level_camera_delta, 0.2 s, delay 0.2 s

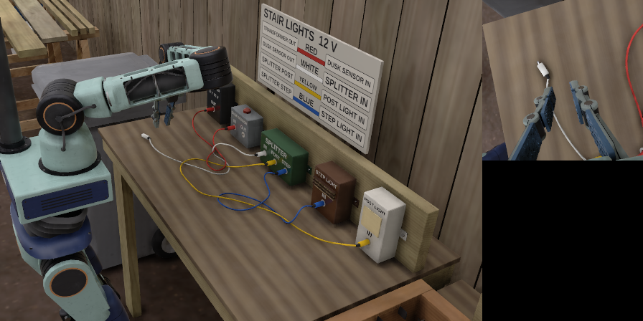R -234 848 1682, -18 94 30, 86 1 51, 28. Base. Camera 1778, 2 51 86, 100 -3 0

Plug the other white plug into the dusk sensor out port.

R445509527500465500500 B500500500
